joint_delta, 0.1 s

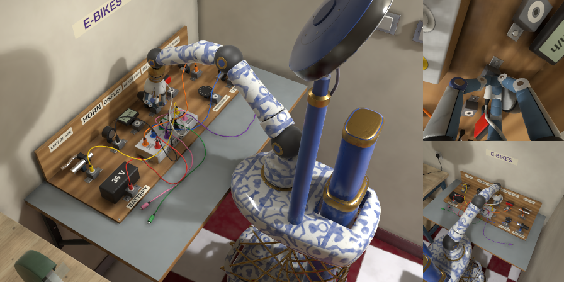R joints 16 50 19 68 -17 56 4, 679 -52 50, 16 1 -99, 99 0 16, 0, tips 0 -11 143, 4 -2 140, 1 7 142. Torso joints 505. Base. Camera -342 1078 1387, 38 -58 -72, -84 -54 -1

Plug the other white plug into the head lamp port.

R502497500500501502498508t500513493i483494489m514485486 B500500500
